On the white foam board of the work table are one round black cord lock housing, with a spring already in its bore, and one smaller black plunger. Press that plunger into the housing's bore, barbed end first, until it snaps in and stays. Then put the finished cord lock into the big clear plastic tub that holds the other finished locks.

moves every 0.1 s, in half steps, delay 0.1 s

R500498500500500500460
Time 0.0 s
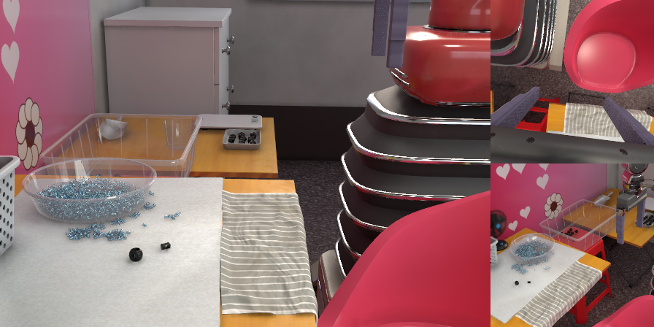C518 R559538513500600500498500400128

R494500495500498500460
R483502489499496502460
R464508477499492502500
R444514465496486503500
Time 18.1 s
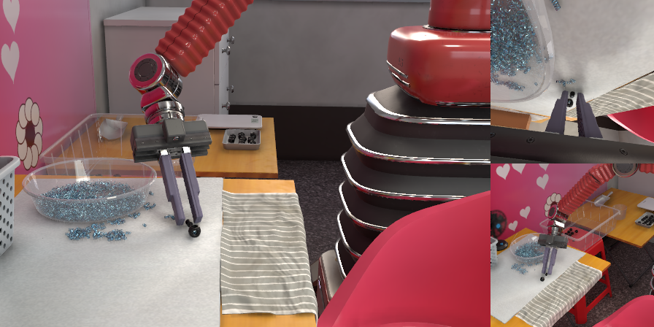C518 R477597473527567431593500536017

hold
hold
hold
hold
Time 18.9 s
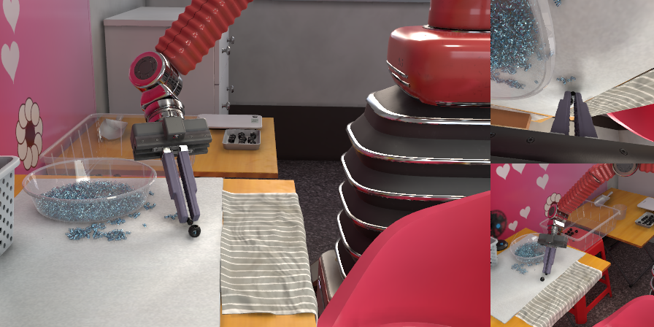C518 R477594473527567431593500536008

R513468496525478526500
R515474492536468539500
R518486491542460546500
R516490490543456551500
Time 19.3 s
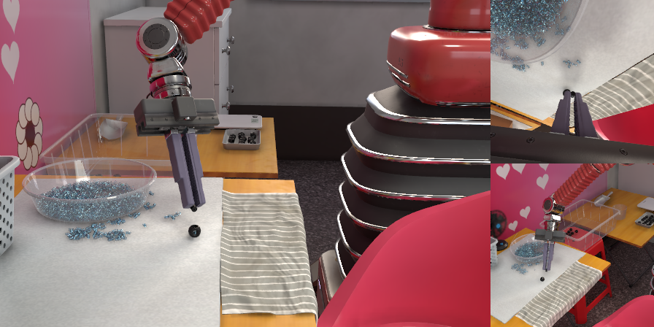C518 R480589471519586453581513557008

R514494489543456551500
R514496489542456550500
R513498488538456549500
R512502486534454544500
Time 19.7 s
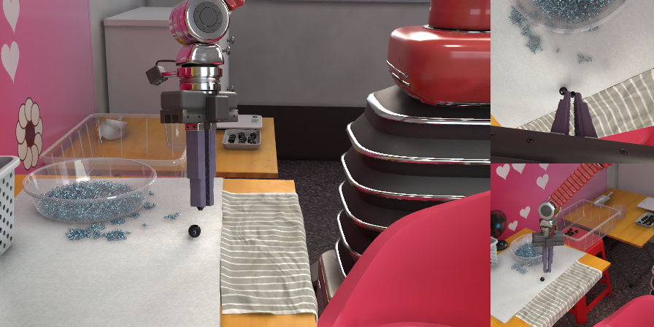C518 R483589469495598483553517583008

R513506484532454543500
R515508483530454542500
R514506480527454539500
R512506481525456535500
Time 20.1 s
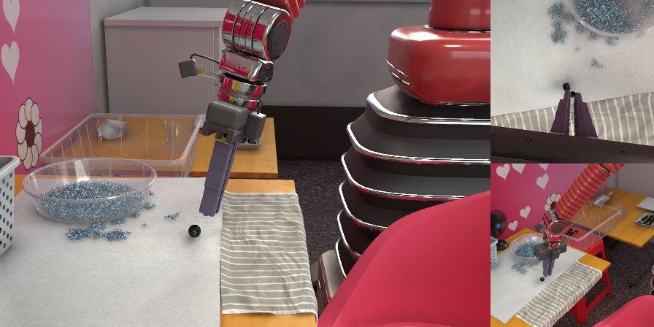C518 R486591465469595498518508598008

R507504486518468527500
R505502491512480517500
R502500496504490509500
hold
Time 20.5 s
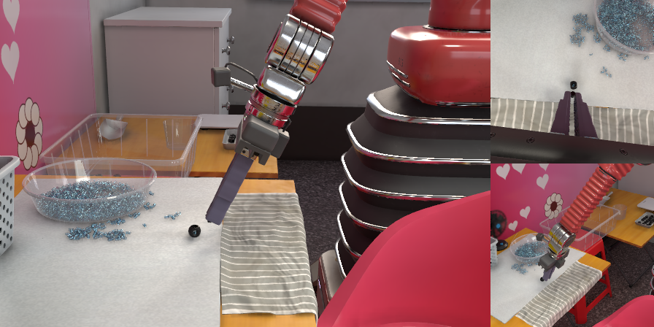C518 R487592463456590500500500600008

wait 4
R499498502
hold
hold
hold
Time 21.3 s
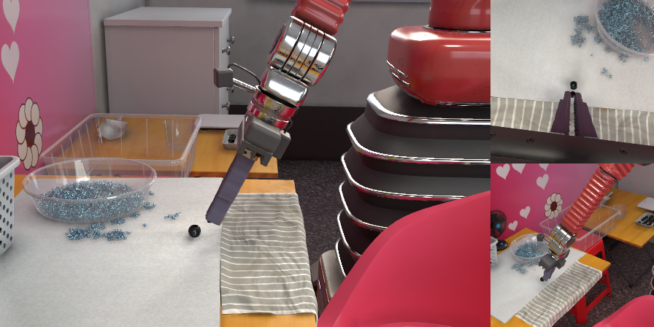C518 R487592463456590500500500600008

R490500502
R481500502
R477502502
R478502500
R484504501
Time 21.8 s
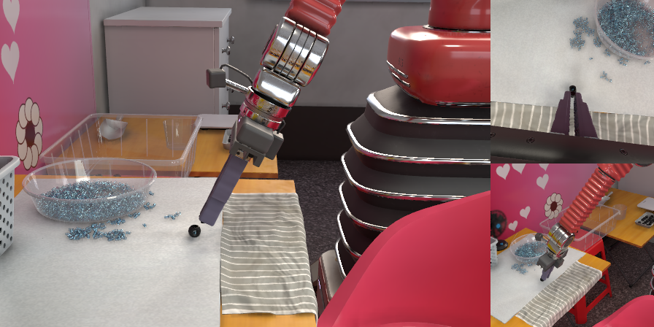C518 R484592463456590500500500600008

R491502500
R496502500500500504500
R497502501500500509500
R500502500501500516500
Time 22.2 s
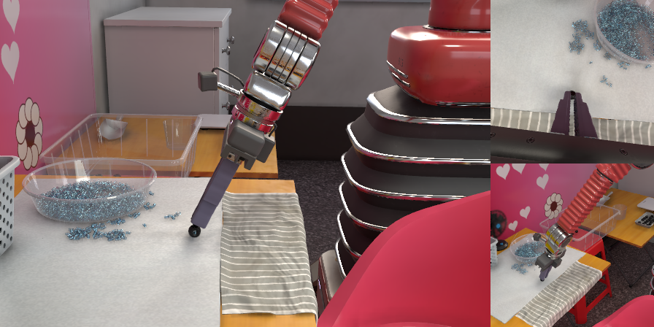C518 R481593463455589500500500600008

R500502500502500523500
R500502500501500525500
R500502500501500525500
R502500501500500522500
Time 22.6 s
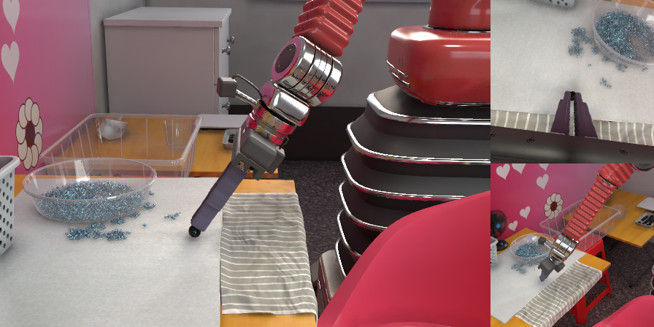C518 R481594464441581500500500600008

R501498498500500518500
R501498498499500511500
R500498500500500504500
hold
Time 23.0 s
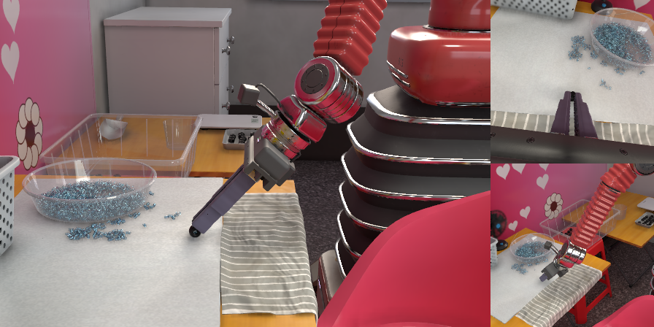C518 R482595463433574500500500600008

hold
hold
R500498500500500500514
hold
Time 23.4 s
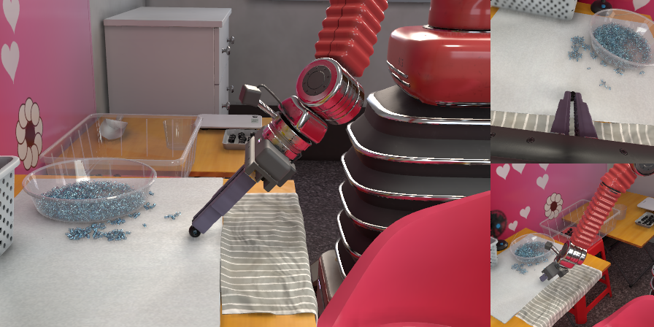C518 R482595463433574500500500600008

hold
hold
hold
hold
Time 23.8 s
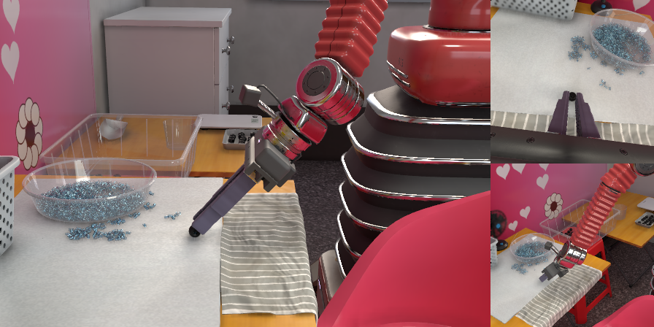C518 R481595463433574500500500600022

hold
hold
R500490500500500496500
R500484500499500488478
R497482501499500479500
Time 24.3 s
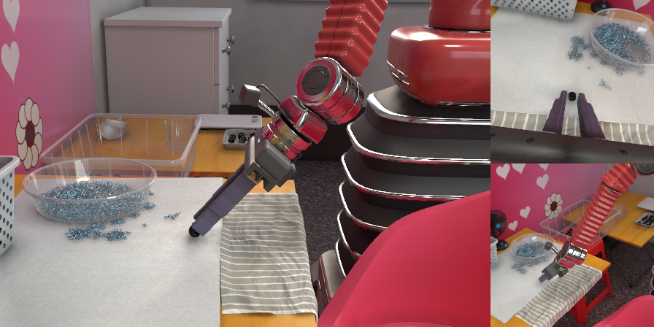C518 R482594463435576500500500600022

R497488501500500473500
R499490502500500469500
R498492499499500466500
R498494499499500466500
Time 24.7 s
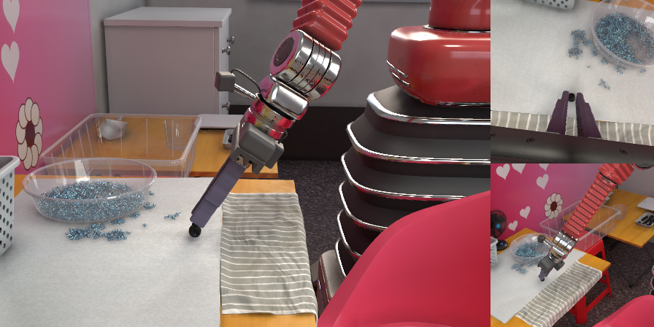C518 R481592464451587500500500600006

R500496500499500466500
R500498500500500464500
R500502500500500460500
R501504498498500456500
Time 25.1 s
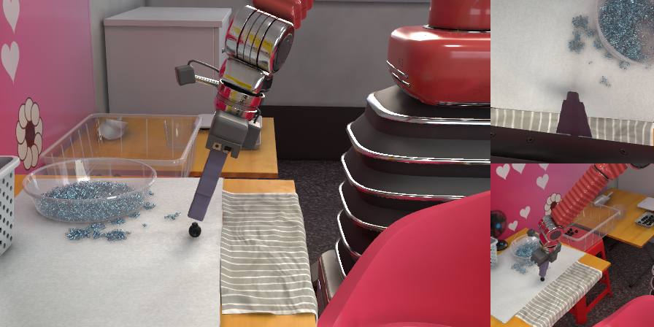C518 R480591464474597501500499600000

R501506498498500461500
R501508498498500470500
R503512499500498482500
R502514501
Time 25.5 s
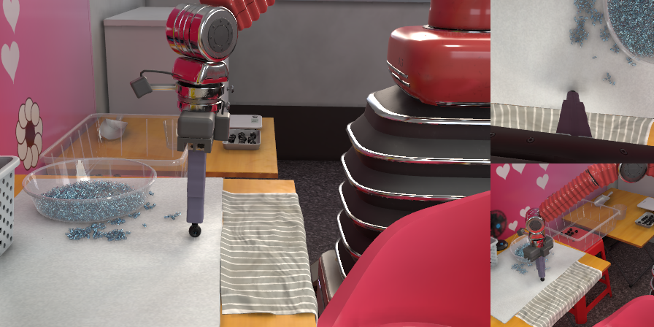C518 R480593463499600500500500600000

R502514501498500499500
R502514501
R502512501
hold
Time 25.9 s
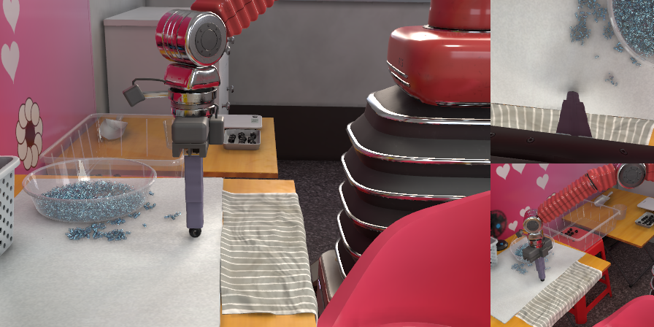C518 R480595463500600499500501600000

hold
hold
R502502501
R502494501502500501522
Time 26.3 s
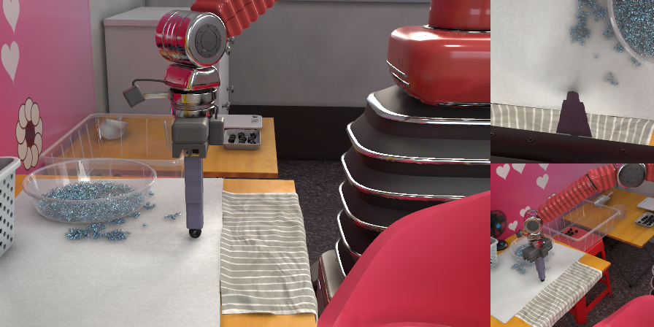C518 R480595463500600499500501600000

R502486501
R500482500
hold
hold
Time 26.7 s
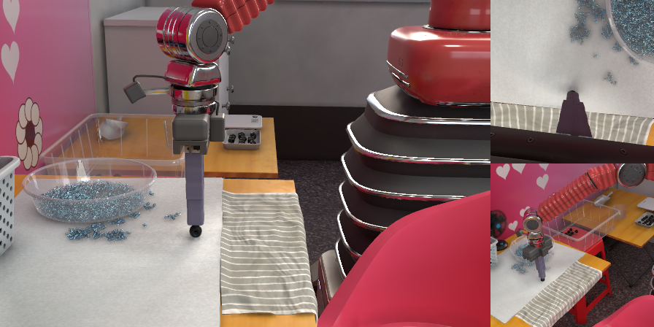C518 R480593463500600500500500600007

R500496500
hold
hold
hold
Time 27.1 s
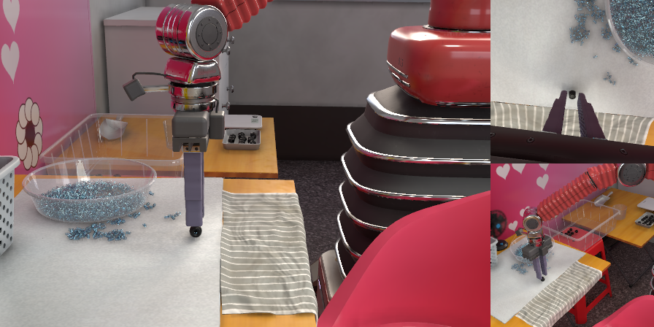C518 R480593463500600500500500600022

hold
R503502499500500500496
R503506499
R503508499
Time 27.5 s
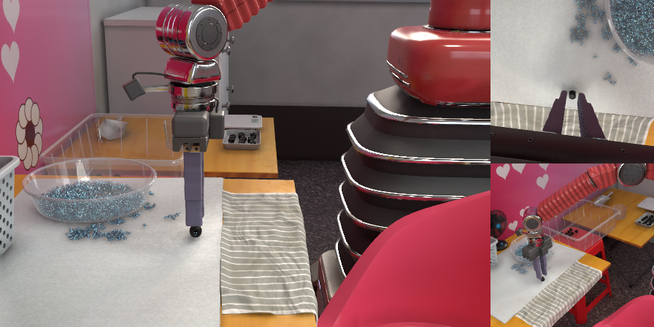C518 R481593463500600500500500600022

R500506500
R500504500
hold
hold
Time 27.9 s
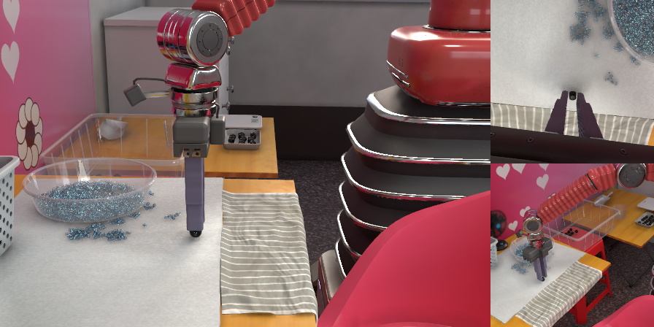C518 R481595463500600500500500600018

R502498501500502500482
hold
hold
hold
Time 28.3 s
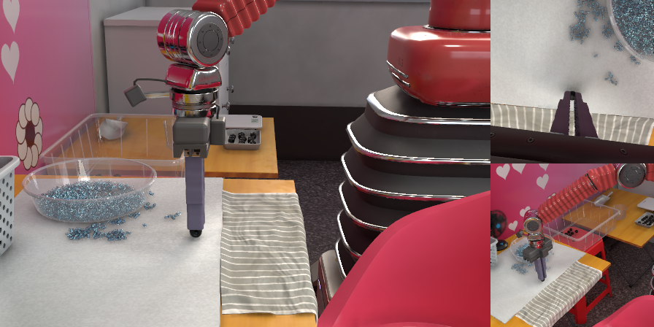C518 R481595463500600500501500600008

hold
hold
R500490500
R500482500
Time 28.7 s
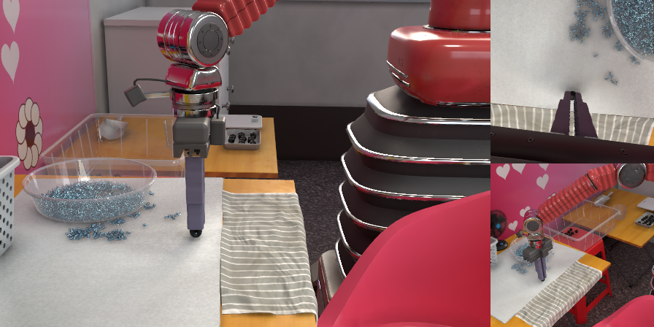C518 R481595463500600500501500600008

R499476502
R496476507
R492470516
R489464521
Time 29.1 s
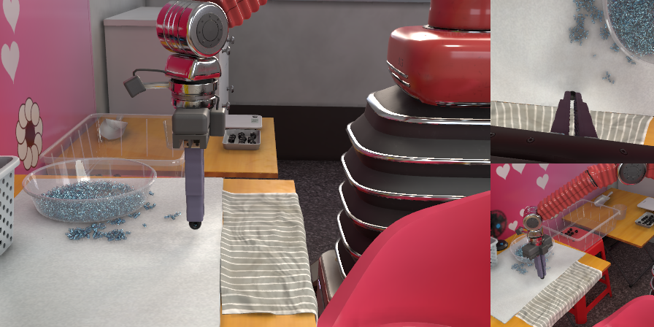C518 R480590464500600500501500600008

R490466520
R494478517
R497488510
hold
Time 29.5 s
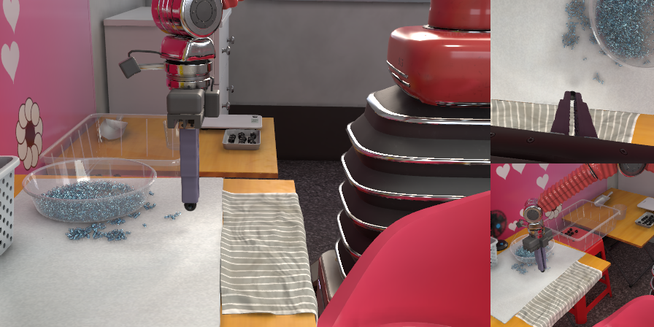C518 R478585468500600500501500600008

hold
hold
R497492510
R492486525500502500500
R484476550498504499500
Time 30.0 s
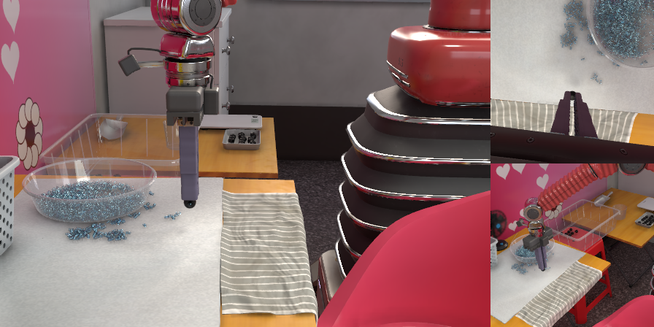C518 R478584470500600500501500600008

R476470573500506500500
R468468598500508500500
R464476614500510500500
R460484623500510500500
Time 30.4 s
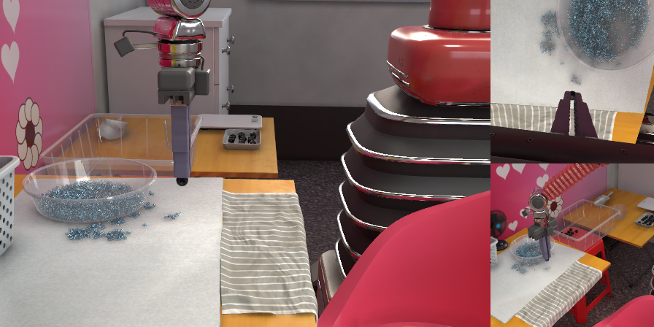C518 R472579487500600499506501600008

R458488627502510501500
R458492631503510499500
R456492630501510498500
R456496630500512500500
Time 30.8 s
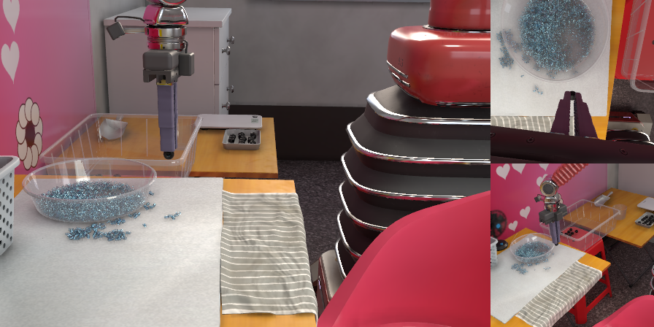C518 R463577513500600499513501599008

R458496631502512501500
R458498631502510501500
R456500630502510501500
R456504630502512501500
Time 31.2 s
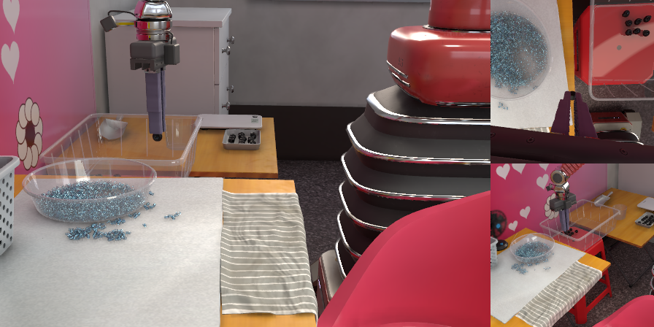C518 R453577541500600499521501598008

R457508628502512501500
R458514627500510500500
R461526621500510500500
R464548610502510501500
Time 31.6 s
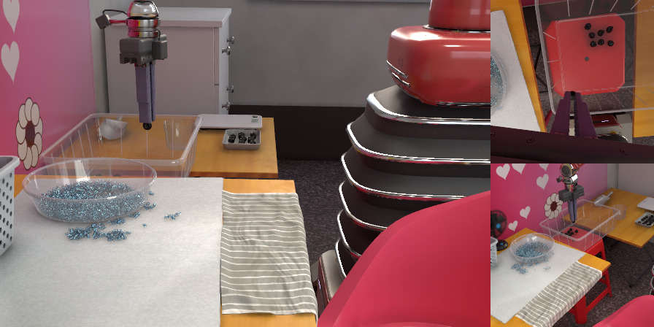C518 R444580568500600499529501596008

R471570593502508501500
R476578573502506501500
R482574554
R489554535501502503500
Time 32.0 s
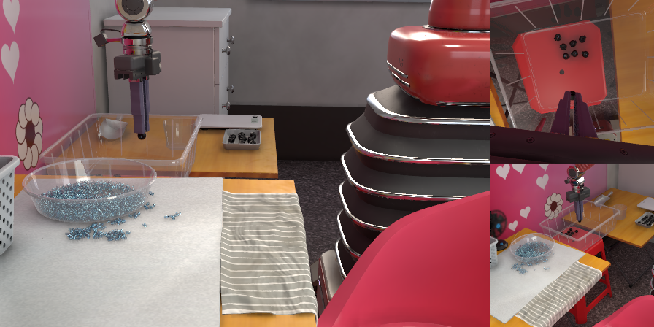C518 R438594586501600499534500594008

R494534521
R497512510
hold
hold
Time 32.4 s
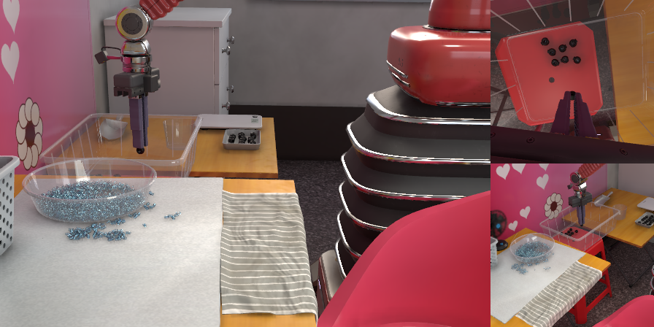C518 R436601590500600499535501594008

hold
R500498500
hold
R500504500
R500514500
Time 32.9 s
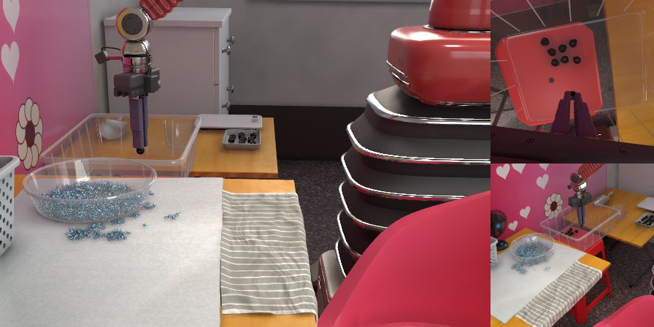C518 R436601590500600499535501594008

R503534499
R501556498500502500500
R501564498
R500554500
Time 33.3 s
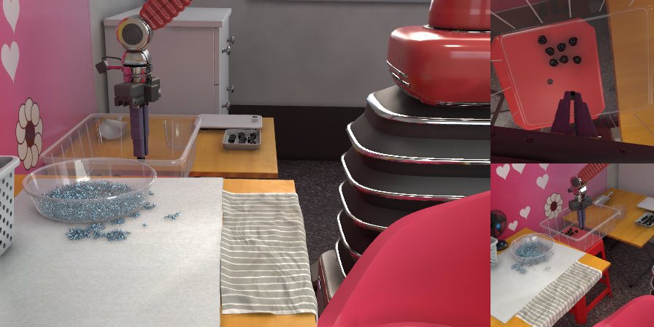C518 R436611590501600499535500593008

R500536500
R500524500
R500516500
R502514501
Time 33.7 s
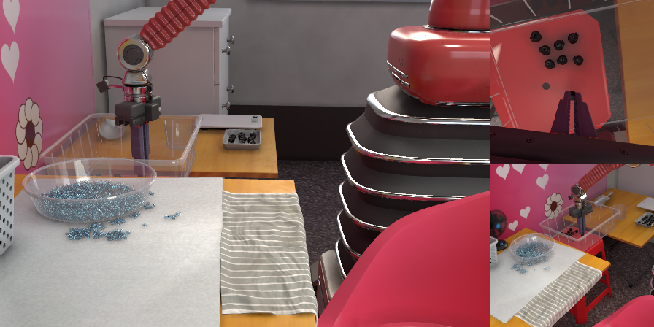C518 R436618590500600499536500593008

R500508500
R500502500
R500498500
hold
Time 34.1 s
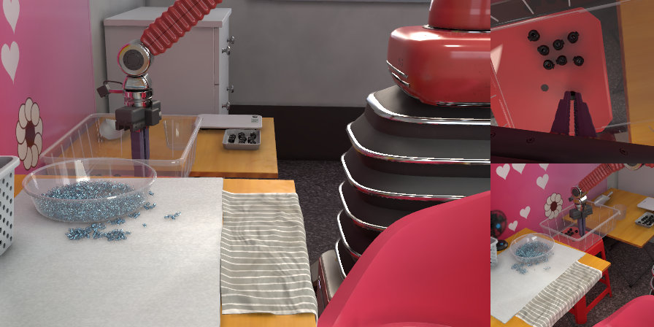C518 R436620590500600499536501593008

hold
R500498500500500500514
hold
hold
hold
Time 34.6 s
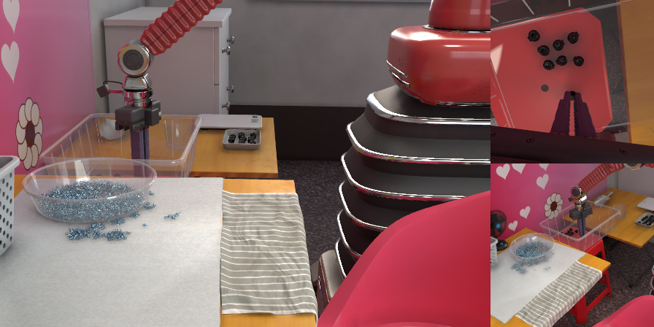C518 R436620590500600499536500593008

hold
hold
hold
hold
R502492501
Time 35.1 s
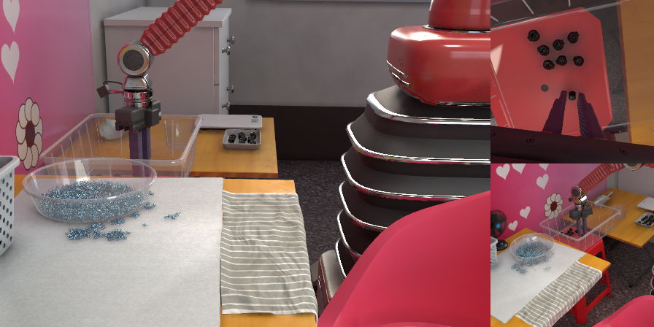C518 R436620590500600499535500593022

R502482501
R500464500500500500540
R498446499500500500540
R500430500500500500540
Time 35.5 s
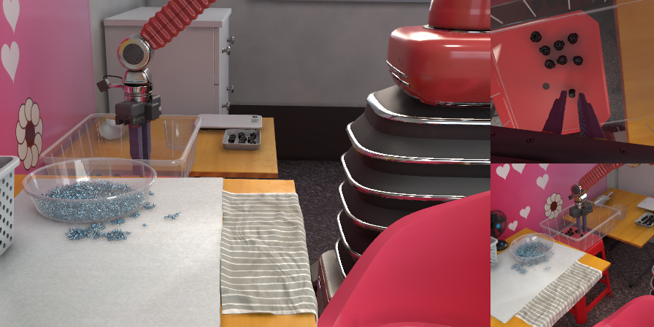C518 R436614590500600499536501593022

R500416500500500500540
R500400500500500500540
R500390500500500500537
R502392501
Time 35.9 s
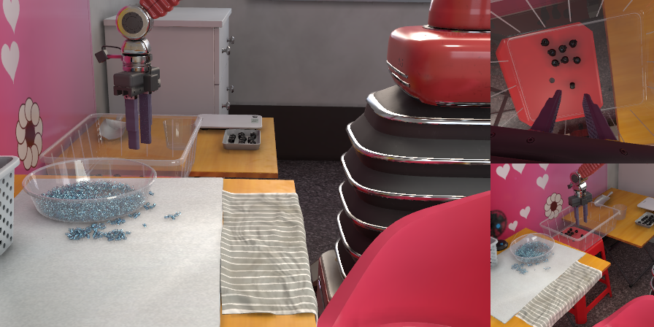C518 R436595590499600499535501593052

R502404501
R502428501
R500452500
R502474501
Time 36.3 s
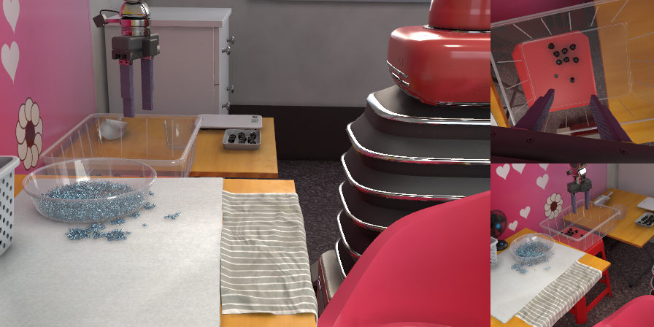C518 R436579590499600499535501593071

hold
hold
R500498500
hold
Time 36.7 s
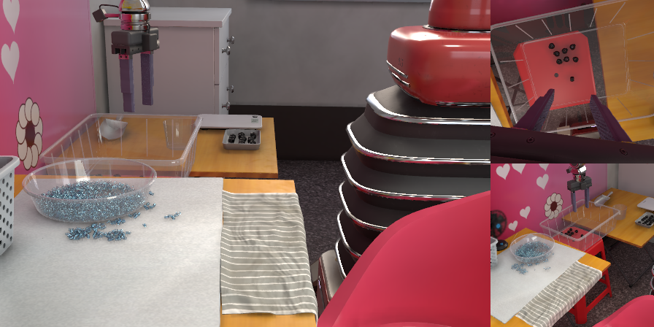C518 R436578590500600499535501593071

hold
hold
hold
hold
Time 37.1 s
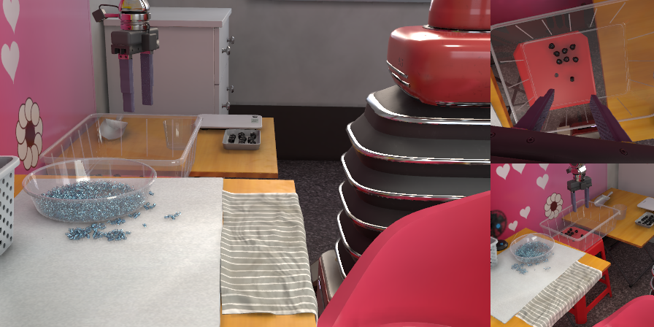C518 R436578590500600499535501593071

hold
hold
hold
hold
